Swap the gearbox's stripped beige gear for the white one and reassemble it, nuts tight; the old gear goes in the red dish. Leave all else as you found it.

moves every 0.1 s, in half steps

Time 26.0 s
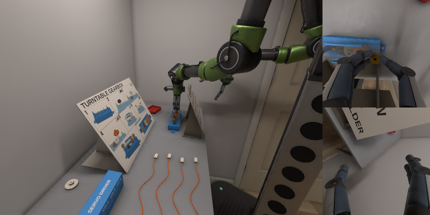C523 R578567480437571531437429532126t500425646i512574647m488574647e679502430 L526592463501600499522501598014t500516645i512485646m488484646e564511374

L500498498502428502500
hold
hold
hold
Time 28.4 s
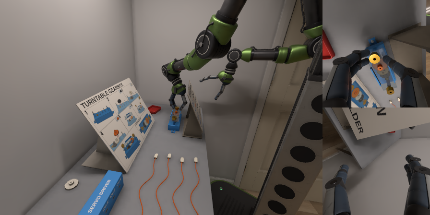C523 R578567480437571531437429532126t500425646i512574647m488574647e679502430 L527592462500600500578500438029t500524645i512478646m488478647e550502403

Lm500501500
Lt500495500i500508500m500505500
Li500509500
Lt500495500i500504500m500505500
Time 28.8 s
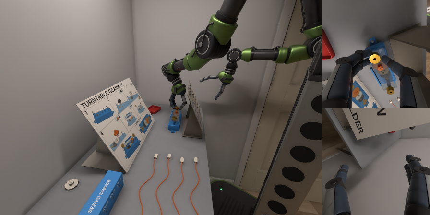C523 R578567480437571531437429532126t500425646i512574647m488574647e679502430 L526592462500600500578500438020t500520645i512483647m488481647e549501403

Lt500495500i500499500m500505500
Lt500495500m500502500
Lt500499499i500503499m500502499
Lt500496498i500507499m500505498
Lt500492496i500510497m500509496
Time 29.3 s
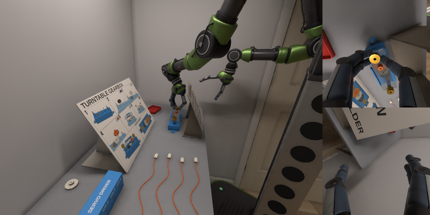C523 R578567480437571531437429532126t500425646i512574647m488574647e679502430 L527592462500600500578500438017t500516645i512483646m488482647e549501403

L500498498500472500500t500493497i500507498m500508497
L500498500500428500500m500507498
L500498500500388500500m500506498
L500498500500370500500i500506498
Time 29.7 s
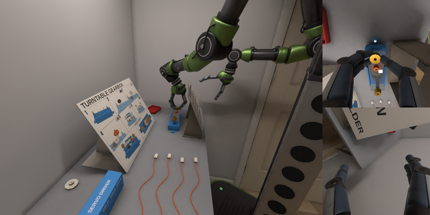C523 R578567480437571531437429532126t500425646i512574647m488574647e679502430 L526592463499600500594500466015t500516644i512485646m488484646e550503399

L500498500500364500500
L500498500502362500500t500492497i500506498m500506498
L500498500502362500500t500491497i500507498m500507498
L500498500502362500500t500490496i500508497m500508497
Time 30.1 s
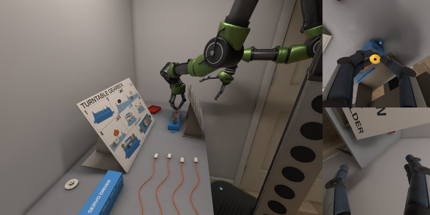C523 R578567480437571531437429532126t500425646i512574647m488574647e679502430 L526592463500600499585501553014t500516644i512485646m488484646e555508387

L500498498502364500500
L498498498502364500500t500489496i500508497m500509497
L498498498502368500500
L498498498502376502500
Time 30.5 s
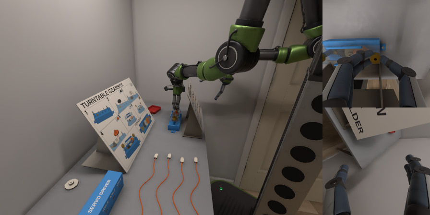C523 R578567480437571531437429532126t500425646i512574647m488574647e679502430 L526592463501600498522501598014t500516644i512485646m488485646e562511376

L500498498502394502500
L500498498504430503500
L500498498504464503500
hold
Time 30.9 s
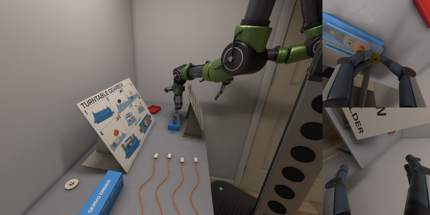C523 R578567480437571531436429532126t500425646i512574647m488574647e679502430 L526592463501600500483500599014t500516644i512485646m488485646e566511372

hold
Lt500491497i500507498m500506498
Lt500495499i500504499m500503499
L500498498500504500500t500499500i500501500m500501500
L502498498500514500500t500501500i500499500m500499500
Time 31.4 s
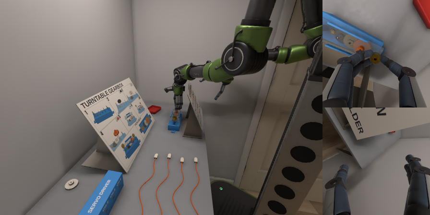C523 R578567480437571531437429532126t500425646i512574647m488574647e679502430 L526592463500600500482500598015t500517645i512485646m488484646e566511372

L502498498498546500500t500502500i500498500m500498500
L502500498500578500500t500503500i500497500m500497500
L502500498500608500500t500503500i500496500m500496500
L502498498502624500500
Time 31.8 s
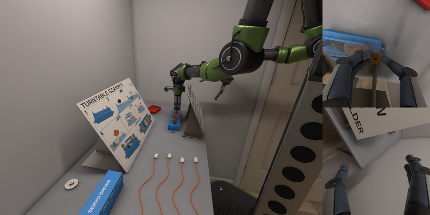C523 R578567480437571531437429532126t500425646i512574647m488574647e679502430 L526592463500600499519501598022t500520645i512482646m488481646e564511374

L502498500502632500500t500502499
L502496500502634498500i500498500
L502498498500636498500t500501500m500498500
L503498496498636498500t500501501i500498500
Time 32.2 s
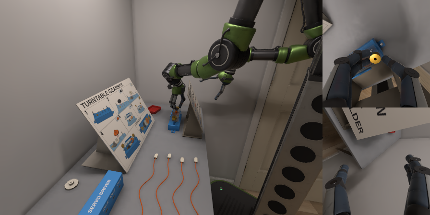C523 R578567480437571531437429532126t500425646i512574647m488574647e679502430 L526592463499600500583500556026t500522644i512479646m488479646e557509384

L501498496498636500500t500501501
L501498496498636500500t500501501
L501498496498636500500
L501498494498634500500
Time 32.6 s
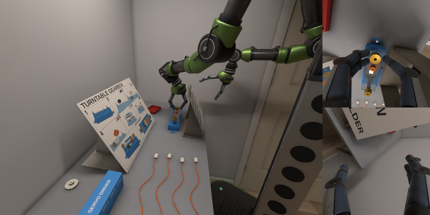C523 R578567480437571531436429532126t500425646i512574647m488574647e679502430 L526592463500600501599500490028t500523646i512478647m488478646e550504396

L501496496498604500500
L501496496498560502500
hold
hold
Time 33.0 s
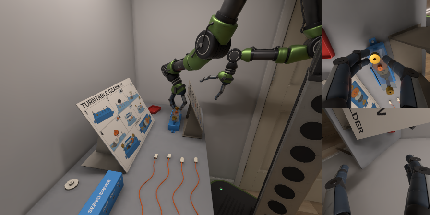C523 R578567480437571531437429532126t500425646i512574647m488574647e679502430 L527591462500600500579500438028t500523646i512478647m488478646e550502402

hold
L500500498500500500500
Lt500498500i500501500m500501500
Lt500494500i500505500m500504500
hold
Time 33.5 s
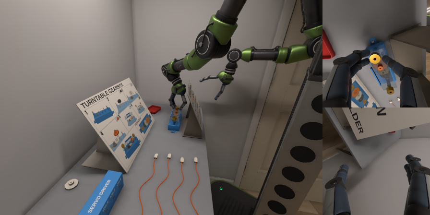C523 R578567480437571531437429532126t500425646i512574647m488574647e679502430 L526592462500600500579500438026t500521646i512479647m488479646e549501403

Lt500494500i500505500m500504500
Lt500495500i500505500m500504500
Li500505500m500504500
Lt500498499i500501500m500501500
Lt500493497i500504498m500504498
Lt500489495i500508497m500507497
Lt500487494i500510496m500510496
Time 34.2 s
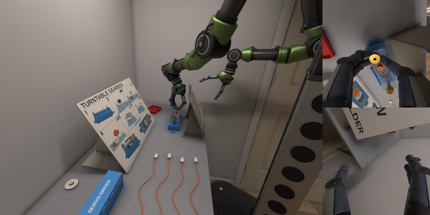C523 R578567480437571531437429532126t500425646i512574647m488574647e679502430 L526592462500600500579500438016t500516645i512483647m488482646e549501403

Lm500509497
L500498500500468500500m500509497
L500498500500424500500
L500498500500386500500
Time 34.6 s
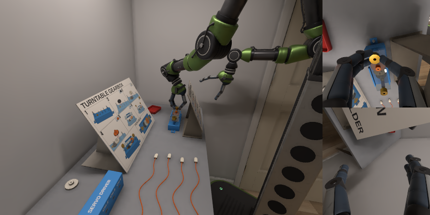C523 R578567480437571531437429532126t500425646i512574647m488574647e679502430 L527592462500600500591500459014t500515645i512484646m488483646e550502401

L500498500500368500500
L498498500500364500500
L498498500502362500500
L498498500502362500500
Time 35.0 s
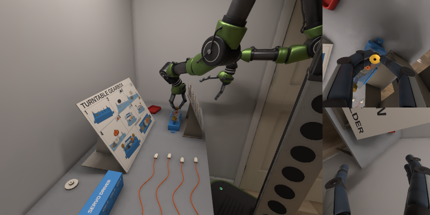C523 R578567480437571531437429532126t500425646i512574647m488574647e679502430 L526592463499600499593501536014t500515645i512485646m488484646e553507390

L498498500502362500500
L498498498502362500500
L498498498502362500500
L498498498502370500500
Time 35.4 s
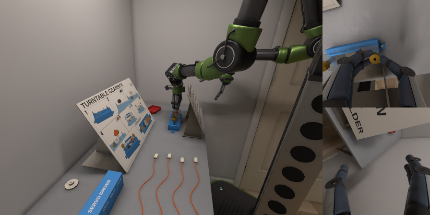C523 R578567480437571531437429532126t500425646i512574647m488574647e679502430 L526592463500600498538501592014t500515645i512485646m488484646e561510378

L499498496502378500500
L499498496502396502500
L501498496504432503500
hold
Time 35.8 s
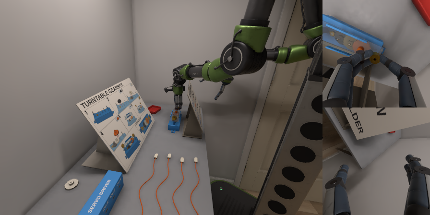C523 R578567480437571531437429532126t500425646i512574647m488574647e679502430 L526592463501600499486501599014t500515645i512485646m488484646e565511372

L501498496502490502500
hold
hold
hold
L500498498500504500500t500492497i500506498m500505498
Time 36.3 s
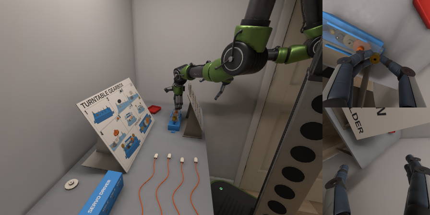C523 R578567480437571531437429532126t500425646i512574647m488574647e679502430 L526592463500600500482500598014t500515645i512485646m488484646e566511372

L503498496500512500500t500498500i500501500m500501500
L503498496500542500500t500501500i500499500m500499500
L503498496500576500500t500502500i500498500m500498500
L502498498500606500500t500503499i500496500m500496500
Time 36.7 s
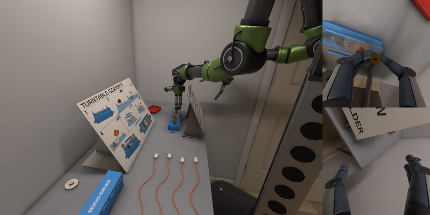C523 R578567480437571531437429532126t500425646i512574647m488574647e679502430 L526592463500600500495500600017t500517646i512484646m488483646e565511373

L502498498500622500500t500504499i500495500m500495500
L504498499502630500500t500505499
L502498498502634498500t500504500i500497500
L502498498500636498500
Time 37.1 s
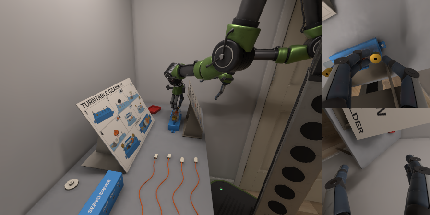C523 R578567480437571531437429532126t500425646i512574647m488574647e679502430 L526592463499600500568501573027t500523645i512479646m488478646e559510381

L500498498500636498500
L500498498498636500500i500499500
L500498498498636500500
L501496496498636500500
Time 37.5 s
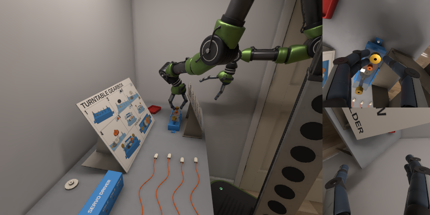C523 R578567480437571531436429532126t500425646i512574647m488574647e679502430 L526592463500600501599500512029t500524645i512478646m488478646e552506393

L501496496498636500500
L501496496498608500500
L501498496498564502500
L501498496498526502500
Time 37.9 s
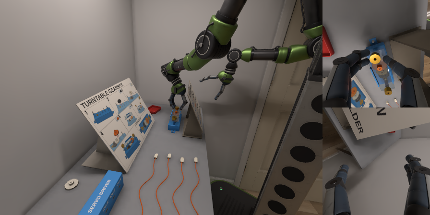C523 R578567480437571531437429532126t500425646i512574647m488574647e679502430 L526591462501600501582500443029t500524645i512477646m488478646e549502402

hold
hold
hold
Lt500492500i500505500m500508500
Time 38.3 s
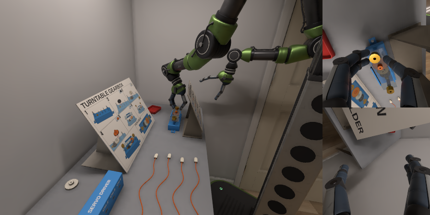C523 R578567480437571531437429532126t500425646i512574647m488574647e679502430 L526591462500600500578500438029t500524645i512478646m488478646e549501403

L500500500t500490500m500509500
Lt500494500m500504500
Lt500496500i500505500m500499500
Lt500501500i500505500
Li500502500m500500501
Lt500495498i500503498m500504499
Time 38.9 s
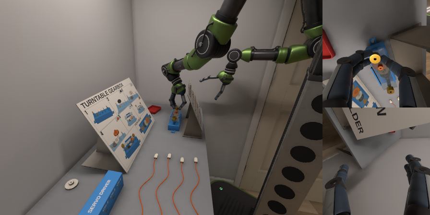C523 R578567480437571531437429532126t500425646i512574647m488574647e679502430 L526591462500600500578500438018t500517645i512483647m488482646e549501403

Lt500491497i500505498m500508498
L500500498500472500500t500494498i500503498m500505498
L500498500500428500500t500494498i500505498m500505498
L500498500500388500500t500493498i500506498m500506498
L500498500502370500500t500492497
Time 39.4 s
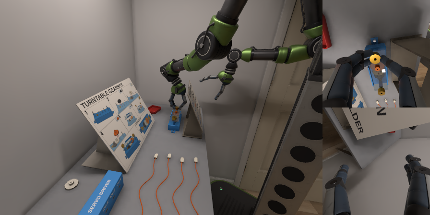C523 R578567480437571531437429532126t500425646i512574647m488574647e679502430 L526592463500600499594500466015t500516645i512484646m488484646e550503399

L500498500502364500500t500491497m500506498
L500498500502364500500t500490496i500507498m500507498
L500498500502362500500t500489495i500508497m500508497
L498498500502362500500
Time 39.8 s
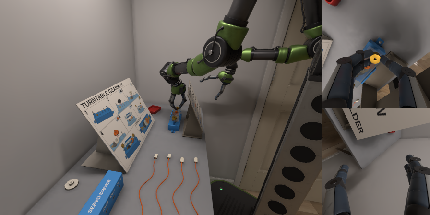C523 R578567480437571531437429532126t500425646i512574647m488574647e679502430 L526592463499600499594501534014t500516645i512484646m488484646e555508387

L498498500502362500500t500489496m500509497
L498498500502362500500
L498498498502368500500
L498498498502378502500
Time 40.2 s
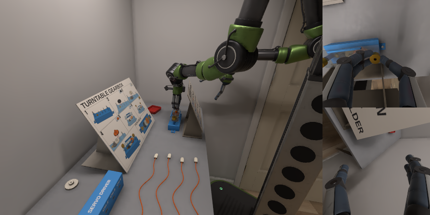C523 R578567480437571531437429532126t500425646i512574647m488574647e679502430 L526592463501600498531501595014t500516645i512485646m488484646e563511376

L498498498502394502500
L500498498502430502500
L500498498504464503500
hold
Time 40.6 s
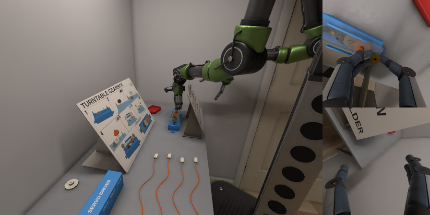C523 R578567480437571531437429532126t500425646i512574647m488574647e679502430 L526591463501600500483501599014t500516645i512485646m488484646e566511372

hold
hold
L500498498500504500500t500492497i500505498m500506498
L500498498500512500500t500498499i500502499m500502499
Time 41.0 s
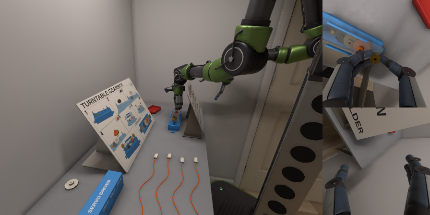C523 R578567480437571531437429532126t500425646i512574647m488574647e679502430 L526591463500600500482500598014t500516645i512485646m488484646e566511372

L500498498498542500500t500501500i500499500m500499500
L502498498500574500500t500502500i500498500m500498500
L502498498500604500500t500503500i500497500m500496500
L502498498502622500500t500503500i500496500m500496500
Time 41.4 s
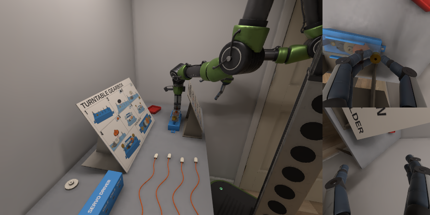C523 R578567480437571531437429532126t500425646i512574647m488574647e679502430 L526591463500600499517501598019t500519645i512482646m488482646e564511374

L502498498502632500500t500503500i500497500m500496500
L502498498502636500500m500498500
L502498498500636498500t500502500i500499500
L502498498498636498500i500499500m500499500
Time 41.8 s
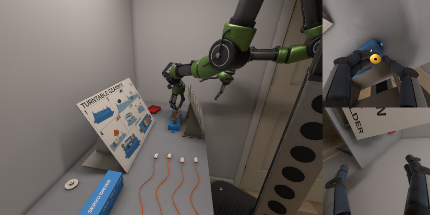C523 R578567480437571531437429532126t500425646i512574647m488574647e679502430 L526592463499600500582500558025t500522645i512480646m488479646e557509384

L501498496498636500500t500502500i500498500
L501498496498636500500
L501498496498636500500
L501498496498634500500m500499500
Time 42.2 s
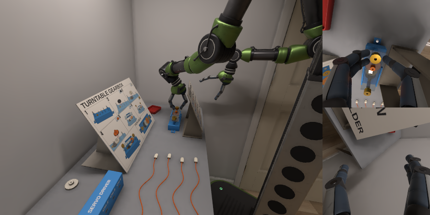C523 R578567480437571531436429532126t500425646i512574647m488574647e679502430 L526592463500600501598501482028t500523645i512478646m488478646e551504396

L501498496498608500500i500500501
L501498496498564500500
L501498496498526502500
hold
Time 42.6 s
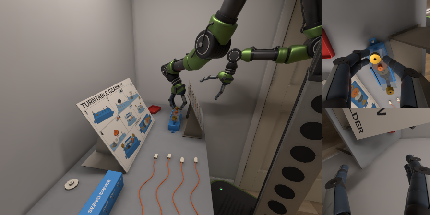C523 R578567480437571531437429532126t500425646i512574647m488574647e679502430 L526591462501600500579500439029t500524645i512478647m488477646e549501403

L500498498
Li500502500
Lt500492501i500506500m500509501
Lt500491501
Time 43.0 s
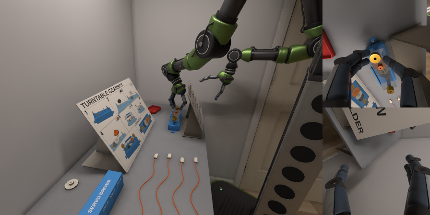C523 R578567480437571531437429532126t500425646i512574647m488574647e679502430 L526591462500600500579500438028t500523645i512479647m488477646e549501403

Lt500496500i500506500m500505500
Lt500499499i500502499m500502499
Lt500495497i500504498m500505497
Lt500490496i500507497m500508497
Lt500491497
hold
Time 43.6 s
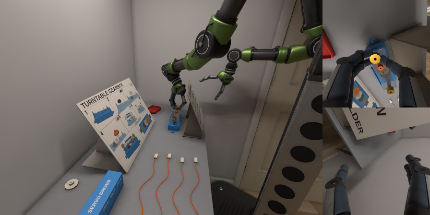C523 R578567480437571531437429532126t500425646i512574647m488574647e679502430 L526591462500600500579500438015t500516645i512484646m488484646e549501403

L500498498500472500500
L502498500500428500500
L502498500500390500500
L502498500502370500500
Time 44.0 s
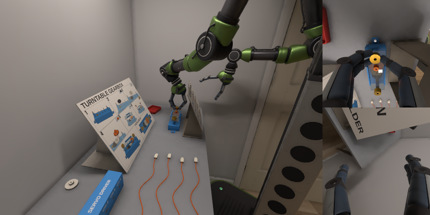C523 R578567480437571531437429532126t500425646i512574647m488574647e679502430 L526592463499600499597501475015t500516645i512484646m488484646e550503399

L500498500502364500500
L500498500502364498500
L500498500502364498500t500492497i500507498
L500498500502364500500t500490496i500508497m500508497
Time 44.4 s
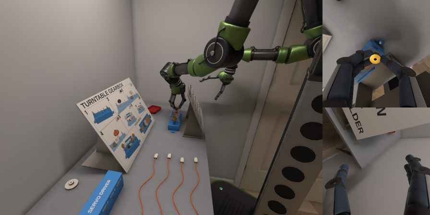C523 R578567480437571531437429532126t500425646i512574647m488574647e679502430 L526591463500600499585500553015t500516645i512484646m488484646e555508387

L500498500500362500500t500491497i500507498m500507498
L498498500500362500500t500490496m500508497
L498498500502368500500t500489496i500508497m500509497
L498498498502378502500
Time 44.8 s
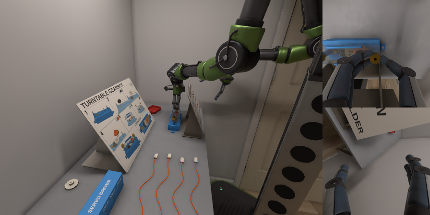C523 R578567480437571531437429532126t500425646i512574647m488574647e679502430 L526591463501600499522501598014t500516645i512484646m488485646e562511376

L498498498502394502500
L500498498502430502500i500508497
hold
L500498498502490502500t500491497i500507498m500507498
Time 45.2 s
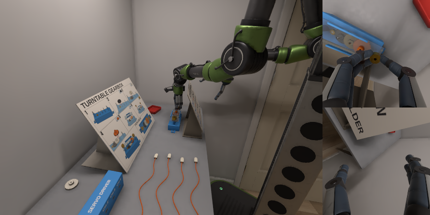C523 R578567480437571531437429532126t500425646i512574647m488574647e679502430 L526591463501600500483500599014t500516645i512484646m488485646e566511372

Lt500493498i500506498m500506498
Li500505498
Lt500495499i500504499m500504499
L500498498500504500500t500498500i500501500m500501500
L500498498500514500500t500501500i500499500m500499500
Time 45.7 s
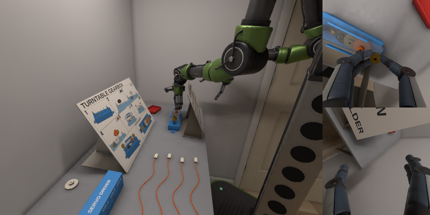C523 R578567480437571531437429532126t500425646i512574647m488574647e679502430 L526591463500600500482500598016t500517645i512484646m488484647e566511372

L502498498498546500500t500502500i500498500m500498500
L502500498500578500500t500503499i500497499m500497499
L502500498500608500500t500504500i500496500m500495500
L502500498502624500500t500503499m500496500
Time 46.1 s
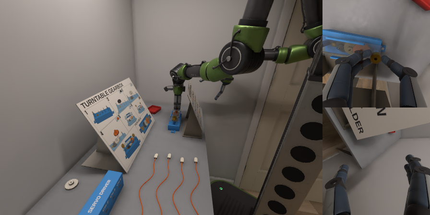C523 R578567480437571531437429532126t500425646i512574647m488574647e679502430 L526591463500600499519501598022t500520645i512481646m488481646e564511374

L502498500502632500500
L502496500500634498500t500501500i500498500m500498500
L502496498500636498500t500501501
L503498496498636498500t500501501
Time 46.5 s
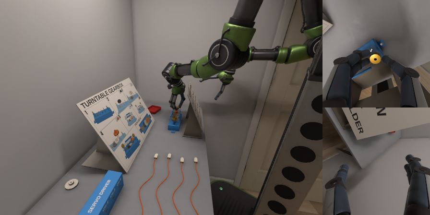C523 R578567480437571531437429532126t500425646i512574647m488574647e679502430 L526591463499600500577501564026t500522645i512479646m488478647e557509384

L503498496498636500500t500501500
L501498496498636500500t500501500
L501498496498636500500
L501498494498634500500
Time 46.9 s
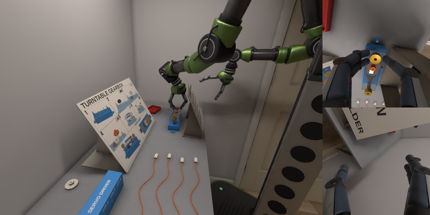C523 R578567480437571531437429532126t500425646i512574647m488574647e679502430 L526591463500600501598501480028t500523645i512478646m488478647e550504396

L501498494498604500500
L501498496498560500500
hold
L500498498
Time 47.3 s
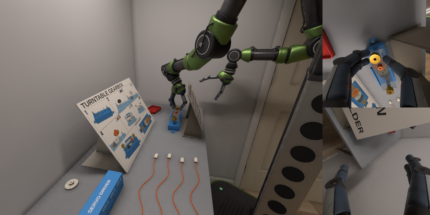C523 R578567480437571531437429532126t500425646i512574647m488574647e679502430 L526591462501600500579500438028t500523645i512478646m488478647e549501403

hold
Lt500499500i500501500m500501500
Lt500496500i500504500m500505500
hold
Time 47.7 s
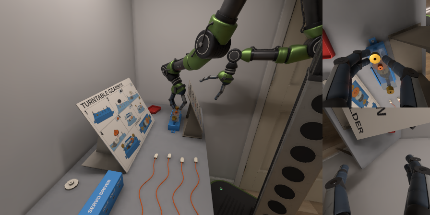C523 R578567480437571531437429532126t500425646i512574647m488574647e679502430 L526591462500600500579500438026t500522645i512479646m488479647e549501403

Lt500496500i500504500m500505500
Lt500496500i500504500m500505500
Lt500496500i500504500m500502500
Lt500496500i500504500m500500499
Lt500498499i500501499m500503499
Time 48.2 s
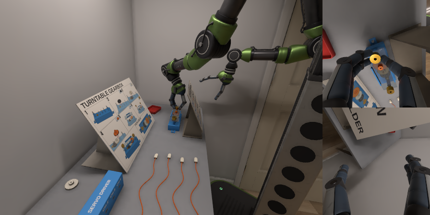C523 R578567480437571531437429532126t500425646i512574647m488574647e679502430 L526591462500600500579500438017t500517645i512483647m488483647e549501403

Lt500494497i500504498m500507498
Lt500492496i500506497m500509497
Lt500493497
L500498498500468502500i500506498
L500498500500426502500t500493498
L500498500500386500500
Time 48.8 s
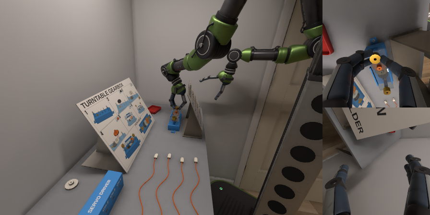C523 R578567480437571531437429532126t500425646i512574647m488574647e679502430 L526591462500600500584500445015t500516644i512484646m488484646e550502401

L500498500500368500500
L500498500500364498500t500491497
L500498500502364500500t500490496i500507498m500508497
L500498500502364500500t500489496i500508498m500509497
